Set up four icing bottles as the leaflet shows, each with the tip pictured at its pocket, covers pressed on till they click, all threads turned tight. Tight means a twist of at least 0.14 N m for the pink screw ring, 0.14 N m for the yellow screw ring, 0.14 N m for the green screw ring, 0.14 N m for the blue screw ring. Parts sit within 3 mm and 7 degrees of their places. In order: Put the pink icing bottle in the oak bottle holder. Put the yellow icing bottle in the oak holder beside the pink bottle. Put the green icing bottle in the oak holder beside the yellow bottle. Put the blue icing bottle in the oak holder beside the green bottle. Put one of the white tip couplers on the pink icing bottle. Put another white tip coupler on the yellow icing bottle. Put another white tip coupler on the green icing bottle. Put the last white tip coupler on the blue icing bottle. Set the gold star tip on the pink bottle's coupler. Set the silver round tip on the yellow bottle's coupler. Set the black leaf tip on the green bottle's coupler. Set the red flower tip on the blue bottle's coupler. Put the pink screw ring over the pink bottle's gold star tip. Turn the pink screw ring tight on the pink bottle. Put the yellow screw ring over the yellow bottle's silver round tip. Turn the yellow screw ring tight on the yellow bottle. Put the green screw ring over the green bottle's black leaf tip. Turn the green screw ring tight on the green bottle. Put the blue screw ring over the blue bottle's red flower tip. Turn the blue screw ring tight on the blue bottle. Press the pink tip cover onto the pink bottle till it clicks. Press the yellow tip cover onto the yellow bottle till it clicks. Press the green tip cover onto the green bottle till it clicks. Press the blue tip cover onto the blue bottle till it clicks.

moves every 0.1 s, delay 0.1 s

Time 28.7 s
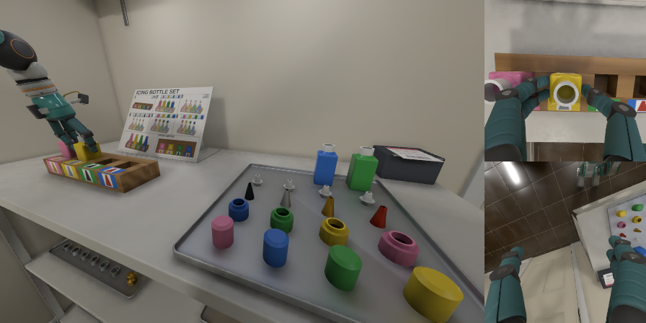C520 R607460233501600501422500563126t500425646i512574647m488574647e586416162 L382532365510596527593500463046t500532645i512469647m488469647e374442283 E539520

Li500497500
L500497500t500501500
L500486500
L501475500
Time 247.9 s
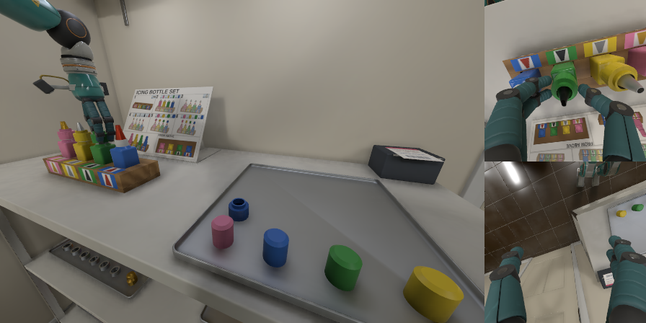C520 R607460233501600501422500563126t500425646i512574647m488574647e586416162 L401522360500600500413500550039t500529645i512472646m488472646e381439292 E539520

L500500500500446500500
L500500499499446500500e500500499
L500500500499447500500
L500500500500453500500
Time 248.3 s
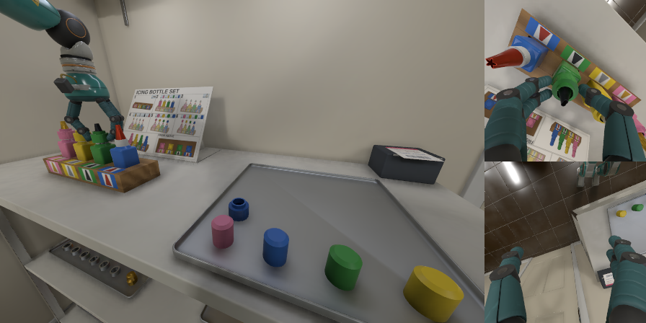C520 R607460233501600501422500563126t500425646i512574647m488574647e586416162 L401522360500600500404500472039t500529645i512472646m488472646e381438292 E539520

L500499500500462500500t500496500i500504500m500504500
L500500499500476499500t500495500
L500500500500488499500t500499500i500504500m500504500
L500500500500494500500t500501500i500504500m500504500
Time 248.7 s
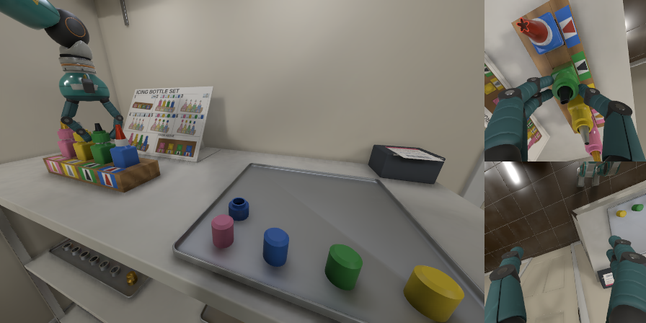C520 R607459233501600501423500563126t500425646i512574647m488574647e586416163 L402522360500600500428500431034t500526646i512475646m488475646e382437293 E539520

L501500500i500504500m500504500
Li500504500m500504500
L500500500500503500500i500504500m500504500
L500500500500514500500i500499500m500504500
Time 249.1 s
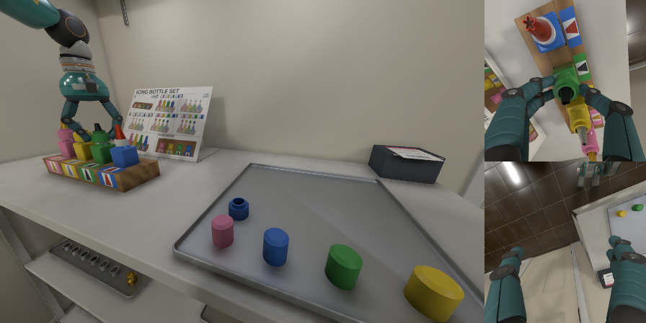C520 R607459233501600501423500563126t500425646i512574647m488574647e586416163 L402522361500600500430500428033t500528646i512478647m488479646e382437293 E539520

L500500500500527500500t500499500i500501500m500499500
L500500500500541500500t500490497i500507498m500505498
L500501500500550500500t500483495i500513496m500511496
L500501500501554500500t500485495i500512496m500510496e497504499
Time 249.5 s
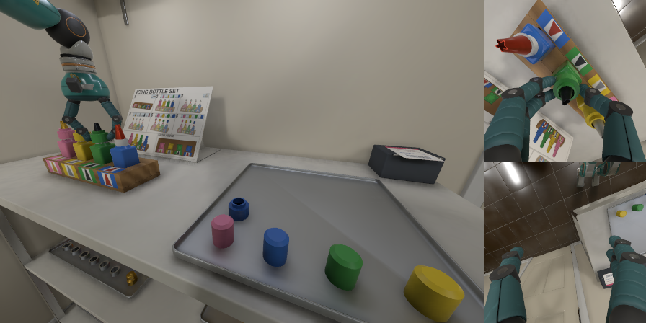C520 R607459233501600501423500563126t500425646i512574647m488574647e586416163 L402522361500600500405500468030t500527645i512478647m488480646e382437293 E539520

L499500500501555500500t500484495i500514495m500511496
L500500500501555500500t500483494i500516495m500513496
L500500500501555501500t500480493i500517494m500514495
L500500500501556501500t500478491i500519493m500516494
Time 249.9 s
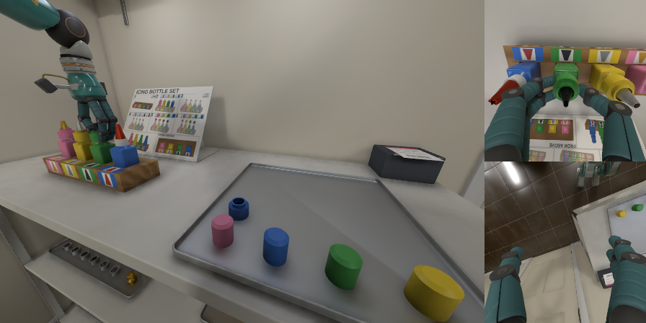C520 R607459234501600501423500563126t500425646i512574647m488574647e586416163 L402522361501600500412501548028t500526645i512478646m488481646e381438293 E539520

L500500500501555500500
L500500501501555500500
L500500501501555500500
L500500501501555501500e497504500
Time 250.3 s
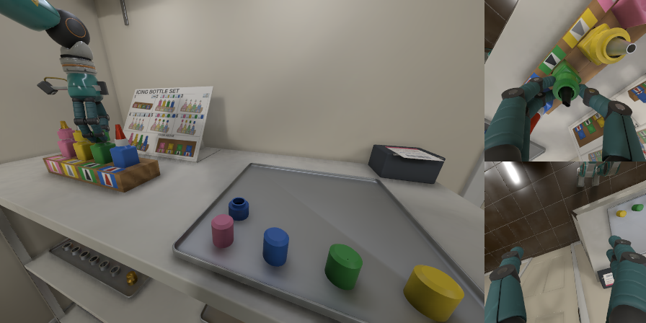C520 R607459233501600501423500563126t500425646i512574647m488574647e586416163 L402522361500600500476500597028t500525645i512478646m488481646e381439293 E539520

L500500501501555501500
L500500501501555500500
L501500500501555500500
L501500501501556500500
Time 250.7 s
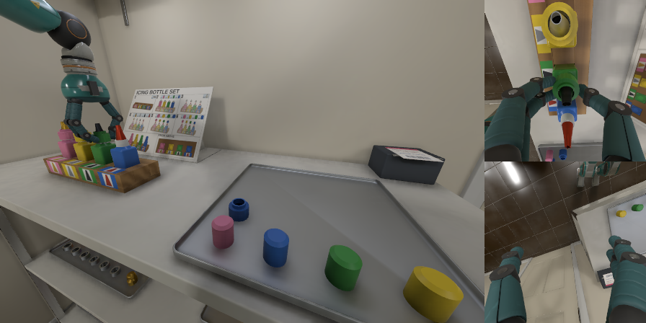C520 R607460233501600501422500563126t500425646i512574647m488574647e586416162 L401523359500600499555501584028t500525645i512478646m488481646e380441292 E539520

L501500501501556500500
L501500501501555499500
L501500500501555499500
L501500500501555499500e497503498
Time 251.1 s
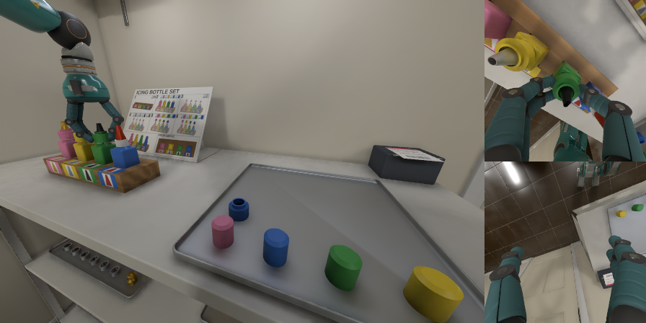C520 R607460233501600501422500563126t500425646i512574647m488574647e586416162 L401523359500600499599500516028t500525645i512478646m488481646e380441292 E539520

L501500500501555500500
L501500500501555500500
L500500500501554500500
L500500499500548499500
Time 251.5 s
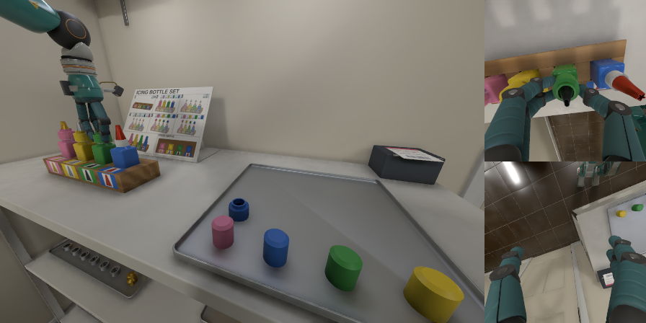C520 R607460233501600501422500563126t500425646i512574647m488574647e586416162 L402523359500600500579500438028t500525645i512478646m488481645e379442292 E539520

L500500499500540500500
L501500500500531500500
L501500500500523500500
L501500500500513500500
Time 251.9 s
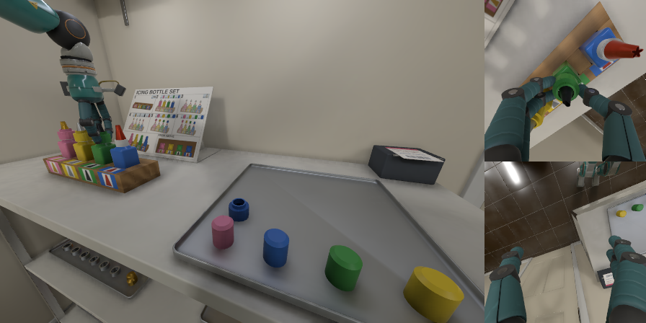C520 R607460233501600501422500563126t500425646i512574647m488574647e586416162 L401523359500600500535500406028t500525645i512478646m488482645e379442292 E539520

hold
hold
L500500500500510499500
L500500500500518499500
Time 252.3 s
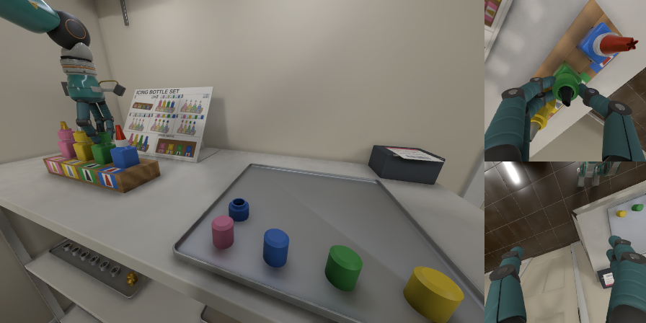C520 R607460233501600501422500563126t500425646i512574647m488574647e586416162 L401523359500600500527500404028t500525645i512478646m488482645e379442292 E539520

L501500499500514500500
L501500500
L501500500
hold
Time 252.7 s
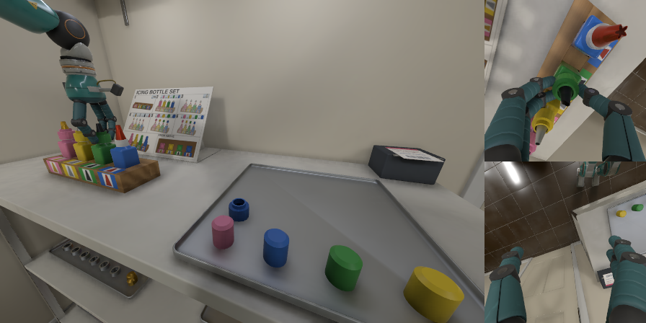C520 R607460233501600501422500563126t500425646i512574647m488574647e586416162 L401523359500600500512500401028t500525645i512478646m488482645e379442292 E539520

Lt500484495i500515495m500511496
Lt500495499i500505499m500504499
Lt500501500i500499500m500499500
Lt500502500i500498500m500498500
Lt500503500i500497500m500497500
Lt500503500i500497500m500497500
hold
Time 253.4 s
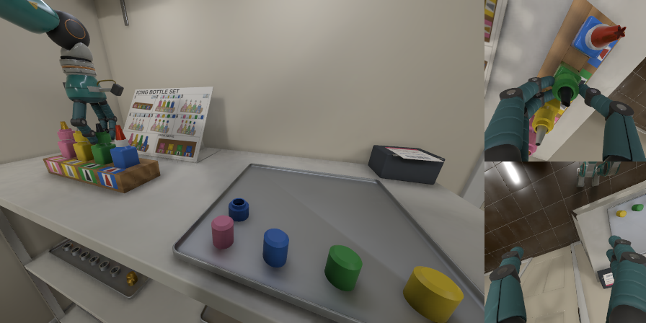C520 R607460233501600501422500563126t500425646i512574647m488574647e586416162 L401523359500600500511500401034t500528645i512475646m488479646e379442292 E539520

Lm500498500
Lt500499500
Lt500498500
L500492500t500501500i500497500m500495500
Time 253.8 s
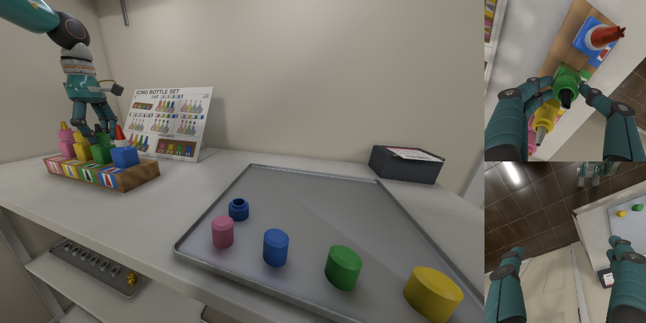C520 R607460233501600501422500563126t500425646i512574647m488574647e586416162 L401523359500600500511500401037t500529645i512474647m488477646e379442292 E539520

L500480500m500494500
L500467499i500497500m500495501e496499493
L500457499m500497501
L507459496500498500500
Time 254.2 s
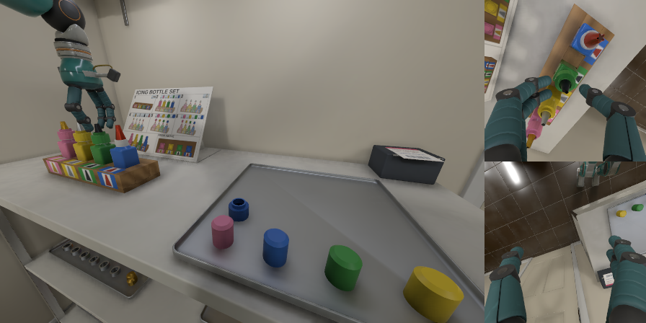C520 R607460233501600501422500563126t500425646i512574647m488574647e586416162 L402513359500600500511500401042t500530645i512471647m488471646e378441290 E539520

L520470490500494500500
L534486484499489500500
L543499479499486500500
L547510477499485500500
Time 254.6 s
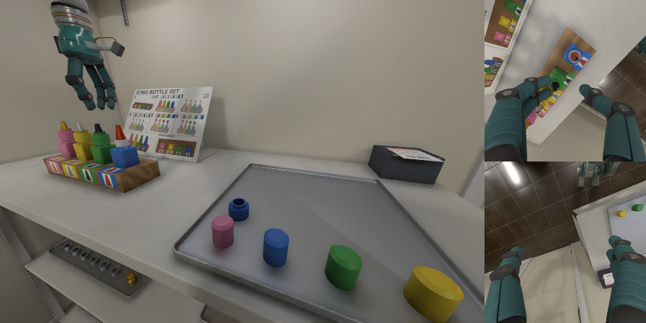C520 R607460233501600501422500563126t500425646i512574647m488574647e586416162 L412502354500600500523500403043t500530645i512470647m488470647e378440288 E539520

L547515478500484500500
L547517478500484500500
L547518478499484500500
L547519478499484499500
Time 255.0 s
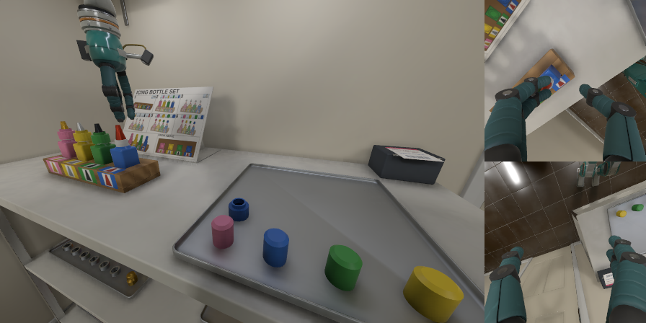C520 R607460233501600501422500563126t500425646i512574647m488574647e586416162 L433508344499600500545501411043t500530645i512470647m488470647e380440291 E539520

L546518478500484499500
L546518478500484500500
L547518478500484500500
L547518478500484499500
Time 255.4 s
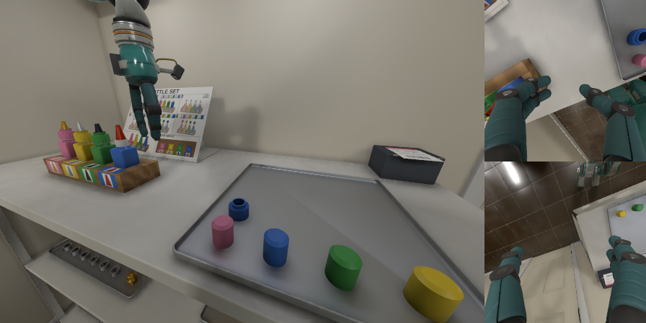C520 R607460233501600501422500563126t500425646i512574647m488574647e586416162 L454516335499600500565501424043t500530645i512470647m488470647e385446302 E539520

L546518478500484499500e529519531
L546518479499484500500
L546518479500485500500
L546520478500484500500
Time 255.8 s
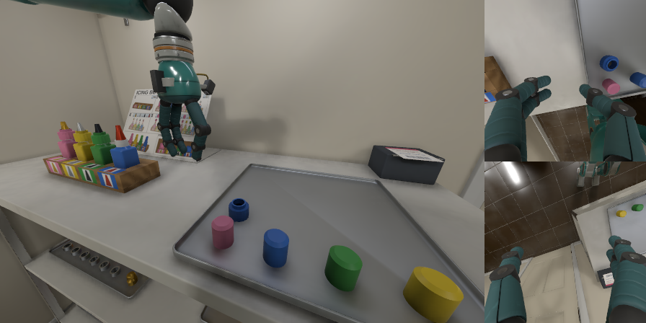C520 R607460233501600501422500563126t500425646i512574647m488574647e586416162 L474525325500600500581500441043t500530645i512470647m488470647e398455316 E539520

L546520478500484499500
L541518481500486499500
L532516485500489499500
L521513490500493500500e524509508
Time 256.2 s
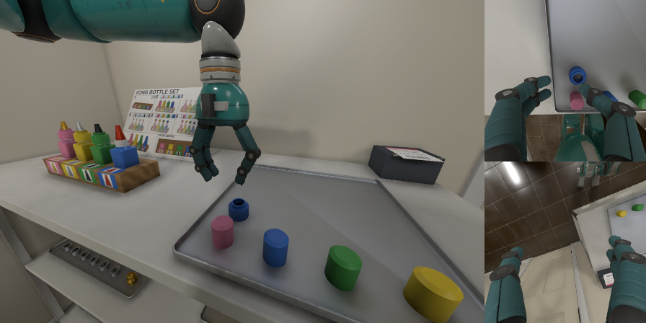C520 R607460233501600501422500563126t500425646i512574647m488574647e586416162 L493533316500600500591500459043t500530645i512470647m488470647e417466327 E539520

L512509494500496500500
L506505497
L502503500
hold
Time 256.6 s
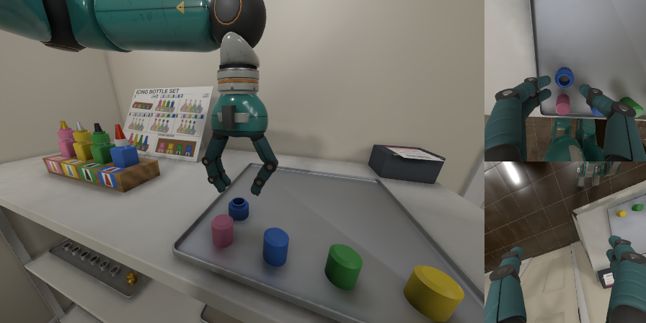C520 R607459233501600501423500563126t500425646i512574647m488574647e586416163 L498535315500600500593500464043t500530645i512470647m488470647e425468330 E539520

L500501500
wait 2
L500502500
L500511500
L500521499
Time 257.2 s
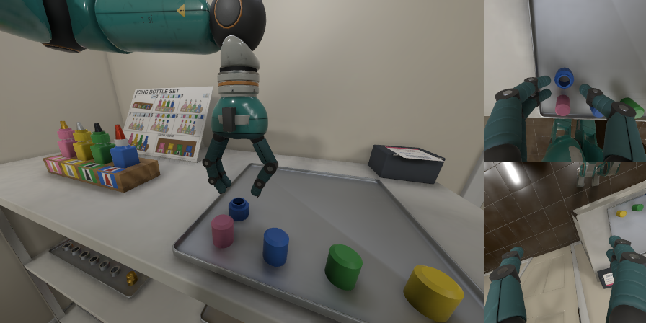C520 R607459233501600501423500563126t500425646i512574647m488574647e586416163 L498536315500600500593500464043t500530645i512470647m488470647e425469330 E539520

L500524499
L500521500t500497501i500504500m500505500
L500513500t500496501i500505500
Lt500496500i500505500m500505500
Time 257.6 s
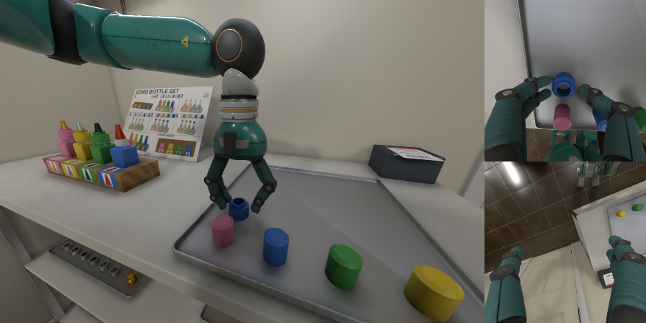C520 R607459234501600501423500563126t500425646i512574647m488574647e586416163 L498545314500600500593500464042t500530645i512471647m488471647e426474331 E539520

Lt500495500i500505500m500505500
Lt500494500i500505500m500505500
Lt500498500i500505500m500506500
Lt500496499i500503499m500503499
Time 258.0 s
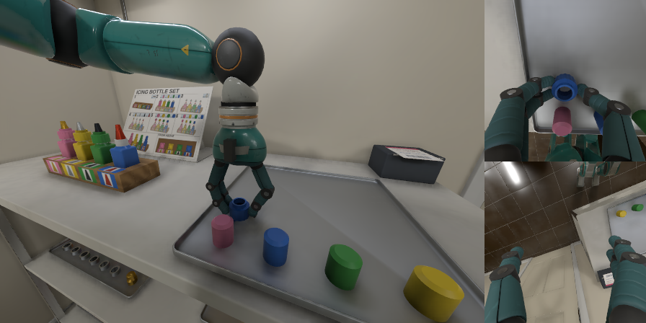C520 R607459233501600501423500563126t500425646i512574647m488574647e586416163 L498547314500600500593500464032t500526646i512476647m488476647e426474331 E539520

Lt500490496i500507497m500507497
Lt500483494i500511496m500511496
L500498501t500483494i500512496m500512496
L497491502m500513496
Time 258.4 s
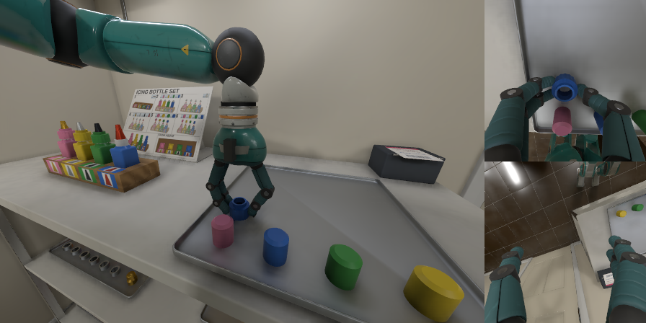C520 R607459233501600501423500563126t500425646i512574647m488574647e586416163 L498547314500600500593500464030t500524645i512477646m488478646e426474331 E539520

L493482503500498500500i500513496
L482475508500492500500
L472471513500487500500
L466472516499484500500
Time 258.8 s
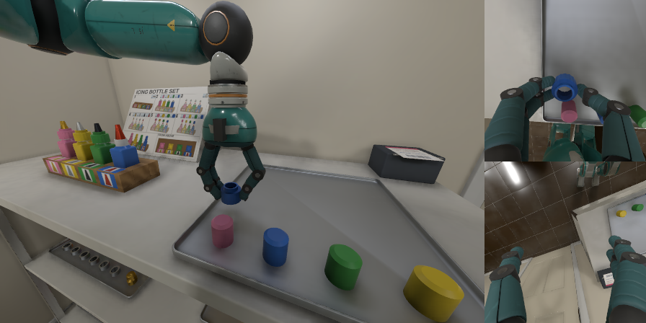C520 R607459233501600501423500563126t500425646i512574647m488574647e586416163 L492538317500600500596500471029t500524645i512477646m488478646e421469329 E539520

L465476517499483500500
L465480518500482500500
L464482518500482500500
L464483517500482500500
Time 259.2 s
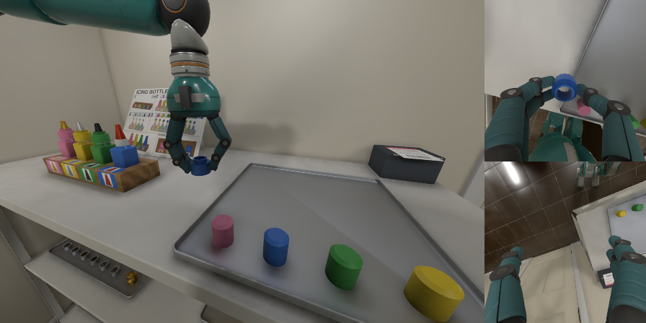C520 R607459233501600501423500563126t500425646i512574647m488574647e586416163 L477528325501600500600499497029t500524645i512477646m488478646e405459322 E539520

L464483517500482501500
L464483518500483501500
L465483518500483500500
L465483518500482500500
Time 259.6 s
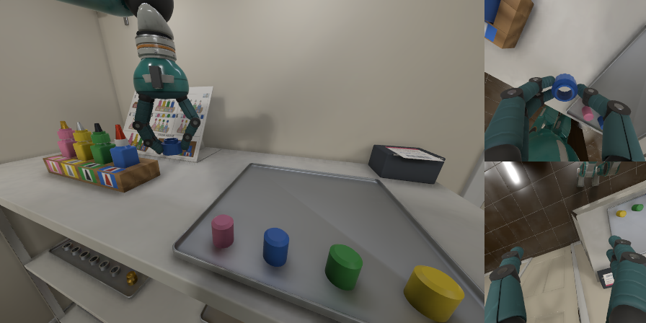C520 R607459234501600501423500563126t500425646i512574647m488574647e586416163 L461520333500600500597500524029t500524645i512477646m488478646e392451311 E539520

L464483518499482501500
L464484518499483501500
L465484518500483500500
L465484517500482500500
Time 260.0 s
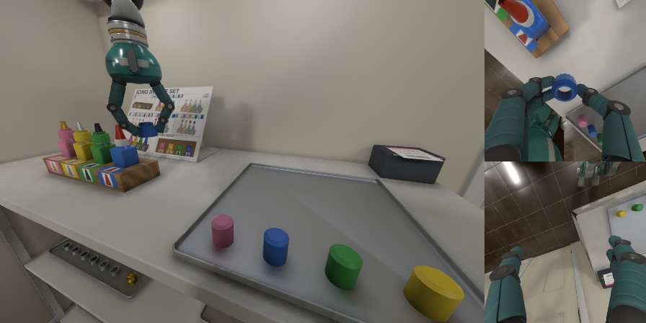C520 R607459234501600501423500563126t500425646i512574647m488574647e586416163 L446513341500600499587500549029t500524645i512477646m488478646e385444301 E539520

L464484517500482500500e490494483
L464486518500482500500
L465488518500483500500
L470493515500486501500
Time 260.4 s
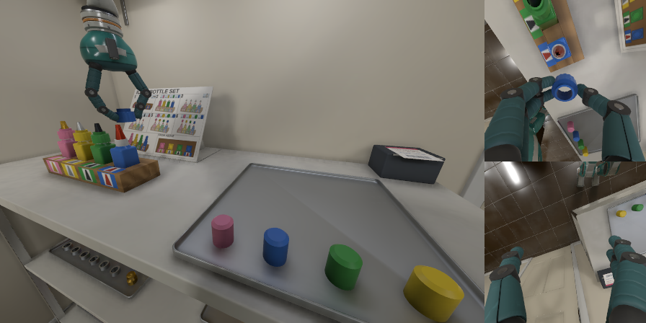C520 R607460233501600501422500563126t500425646i512574647m488574647e586416162 L430507347501600499571500571029t500524645i512477646m488478646e380441292 E539520

L477497511500489501500
L485502507500493501500
L491504505501496500500
L496504502
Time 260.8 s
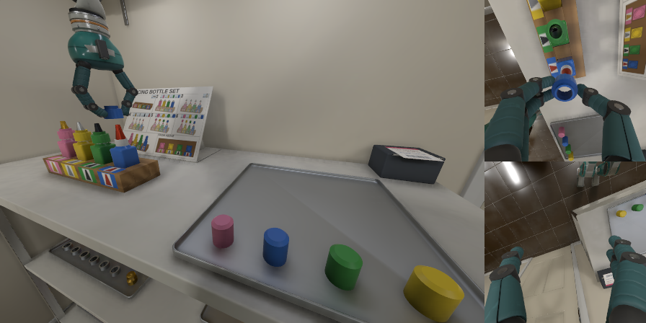C520 R607460233501600501422500563126t500425646i512574647m488574647e586416162 L420506352500600499560501580029t500524645i512477646m488478646e379440290 E539520

L499503501
hold
L501501500
hold
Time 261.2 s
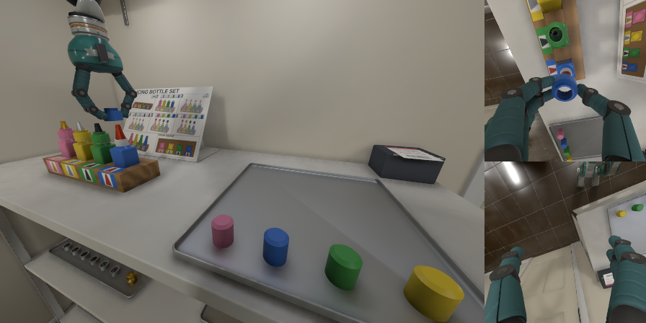C520 R607460233501600501422500563126t500425646i512574647m488574647e586416162 L420507352500600500559500581029t500524645i512477646m488478646e379440290 E539520

hold
hold
L501505500
L503510501
L503516501
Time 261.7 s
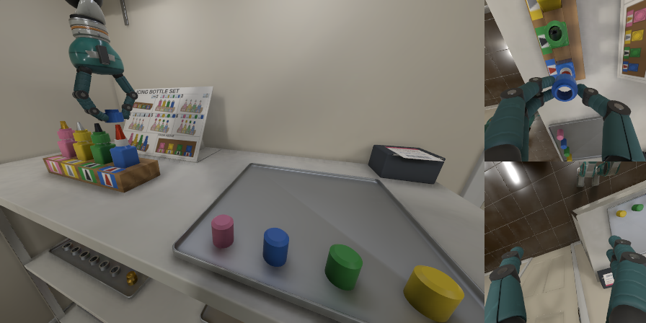C520 R607460233501600501422500563126t500425646i512574647m488574647e586416162 L420509352500600500559500581029t500524645i512477646m488478646e379440290 E539520

L501519501
L500518500
L500514500
L500508500
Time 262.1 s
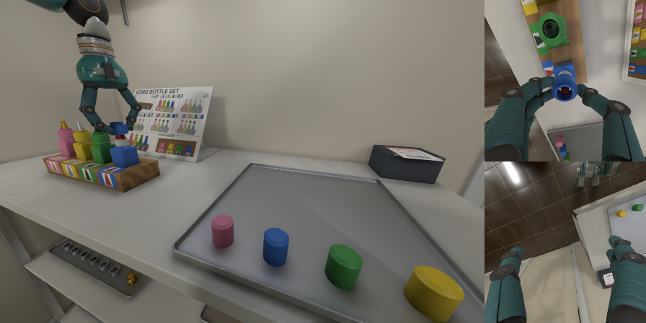C520 R607459233501600501423500563126t500425646i512574647m488574647e586416163 L421516353500600500559500580029t500524645i512477646m488478646e380440293 E539520

L500504500
hold
hold
L500500500
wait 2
L500502500
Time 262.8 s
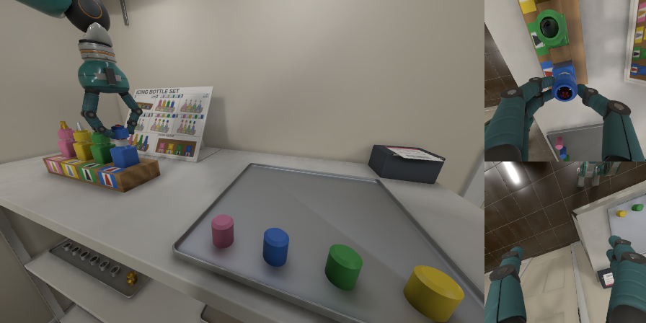C520 R607460233501600501422500563126t500425646i512574647m488574647e586416162 L421518352500600500559500581029t500524645i512477646m488478646e380441292 E539520

L500504501
L500505501
L500505500
L500504500
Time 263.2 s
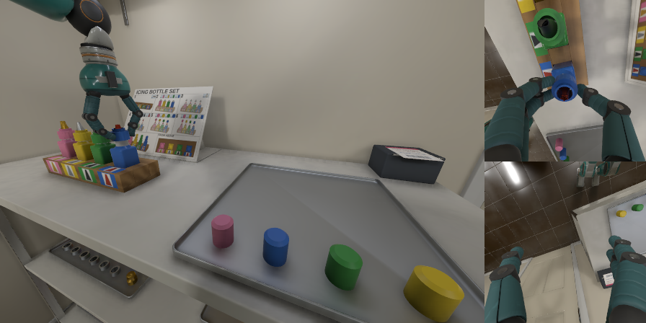C520 R607459234501600501423500563126t500425646i512574647m488574647e586416163 L421519354500600500559500580029t500524645i512477646m488478646e380441294 E539520

L500503500500502500500
L500501500500513500500
L500501500500526500500
L500501500500540500500
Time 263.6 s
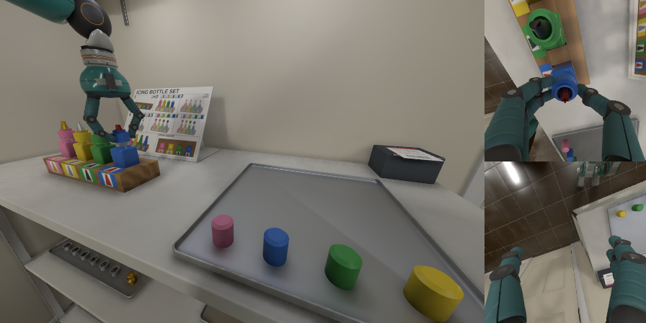C520 R607460233501600501422500563126t500425646i512574647m488574647e586416162 L421520353500600500569500572029t500524645i512477646m488478646e380441293 E539520

L500501500500549500500
L500501500501553500500
L500501500501553500500e497503499
L499501500501554500500
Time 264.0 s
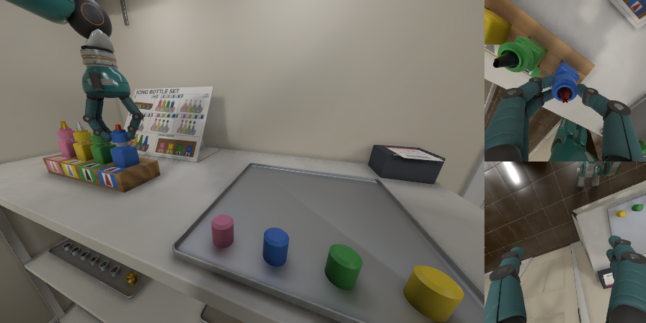C520 R607460233501600501422500563126t500425646i512574647m488574647e586416162 L421520352500600500600500508029t500524645i512477646m488478646e380441293 E539520

L499501500500554500500
L499501500500553500500
L500501500500553500500
L500501500501553500500
